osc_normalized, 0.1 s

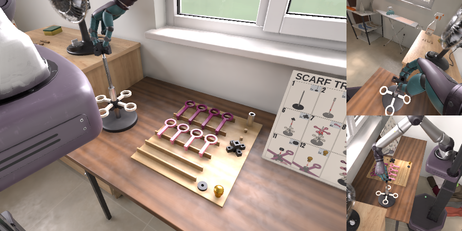R 378 348 334, -38 -11 -92, -30 95 1, 17, tips 15 30 124, 24 62 125, 6 62 126, -10 43 56, -22 42 51. Base. Camera 51 -325 563, 55 57 -61, 70 -71 -3

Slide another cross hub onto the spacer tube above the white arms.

[0.003, -0.006, -0.029, 0.000, 0.000, 0.000, 0.95, 0.000, 0.000, 0.000, 0.000, 0.000, 0.000, 0.000, 0.000, 0.000, 0.000, 0.000, 0.000, 0.000, 0.000, 0.000, 0.000, 0.000, 0.000]
